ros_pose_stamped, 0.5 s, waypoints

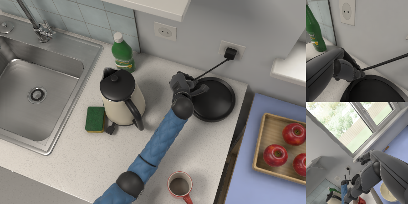R 438 -40 415, -11 98 -16, 99 11 -1, 96, tips 17 -13 122, 29 106 124, 6 107 125, -18 107 121. L 649 645 45, 62 14 -77, 22 -97 0, 0, tips 27 -37 125, 24 -49 124, 6 -45 63, -14 -42 57. Camera 348 194 1114, 12 38 -92, 91 -41 -5
right_pose: {position: {x: 0.4383, y: -0.0397, z: 0.4149}, orientation: {x: -0.511, y: -0.563, z: -0.431, w: 0.486}}
right_gripper: {position: 0.0960}
right_thumb: {thumb_x: 0.0168, thumb_y: -0.0127, thumb_z: 0.1219}
right_index: {index_x: 0.0291, index_y: 0.1059, index_z: 0.1235}
right_middle: {middle_x: 0.0056, middle_y: 0.1070, middle_z: 0.1246}
right_ring: {ring_x: -0.0180, ring_y: 0.1068, ring_z: 0.1211}
left_pose: {position: {x: 0.6489, y: 0.6447, z: 0.0446}, orientation: {x: -0.936, y: -0.105, z: -0.333, w: 0.038}}
left_gripper: {position: 0.0000}
left_thumb: {thumb_x: 0.0269, thumb_y: -0.0371, thumb_z: 0.1253}
left_index: {index_x: 0.0236, index_y: -0.0486, index_z: 0.1242}
left_middle: {middle_x: 0.0056, middle_y: -0.0449, middle_z: 0.0635}
left_ring: {ring_x: -0.0135, ring_y: -0.0424, ring_z: 0.0566}

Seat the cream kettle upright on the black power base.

right_pose: {position: {x: 0.4379, y: -0.0377, z: 0.4151}, orientation: {x: -0.512, y: -0.563, z: -0.431, w: 0.485}}
left_pose: {position: {x: 0.6550, y: 0.6453, z: 0.0444}, orientation: {x: -0.939, y: -0.108, z: -0.324, w: 0.036}}
left_gripper: {position: 0.0005}
left_thumb: {thumb_x: 0.0181, thumb_y: -0.0540, thumb_z: 0.1198}
left_index: {index_x: 0.0230, index_y: -0.0377, index_z: 0.1195}
left_middle: {middle_x: 0.0056, middle_y: -0.0446, middle_z: 0.0641}
left_ring: {ring_x: -0.0134, ring_y: -0.0423, ring_z: 0.0561}
